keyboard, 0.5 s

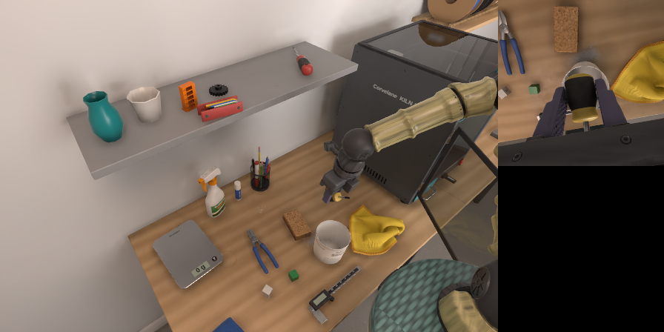R 238 664 556, -8 99 12, 81 -1 58, 35. Camera 916, -1 70 72, 100 1 0

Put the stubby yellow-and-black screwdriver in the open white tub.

> d21 f81 s28 k6 e1 l4 x35
